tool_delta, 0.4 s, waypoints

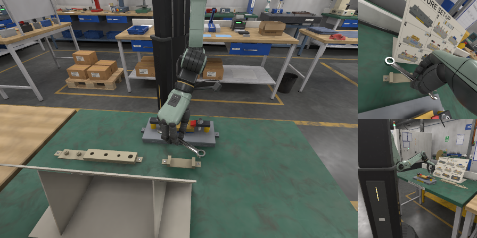R -5 421 421, 3 100 -3, -62 0 -79, 11, tips 22 39 149, 28 69 150, 7 69 150, -13 51 67. Base. Camera 1367, 0 62 78, 100 0 0

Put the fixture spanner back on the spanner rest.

R517517520500497466489t502532487i499480492m500488495r500499500 B500500500
